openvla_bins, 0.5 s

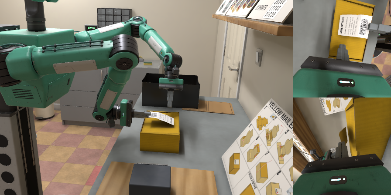R 6 76 1160, 99 8 -8, -5 94 33, 0. L 108 33 1228, -7 99 -10, -99 -6 9, 0. Base. Camera 565, 2 -95 -32

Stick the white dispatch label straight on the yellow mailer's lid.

125 140 133 131 120 162 0 128 156 81 138 129 126 1 128 128 128
